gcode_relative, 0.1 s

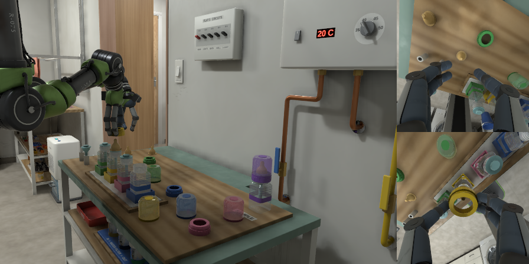R 405 -1 203, -1 -2 -100, -63 -77 2, 47, tips 0 -32 145, 12 33 147, -12 31 146. L 538 218 171, 1 0 -100, 30 -95 1, 40, tips 0 29 145, 12 -28 147, -12 -28 147. Base. Camera 11 -1039 400, 57 80 -18, 81 -58 2

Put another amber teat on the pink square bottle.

T1 G91 G1 X0.1 Y-0.3 Z-7.6 A0.0 B0.0 C0.0 S31.9
T2 G91 G1 X9.0 Y21.1 Z-8.8 A0.0 B0.1 C-0.7 S39.6
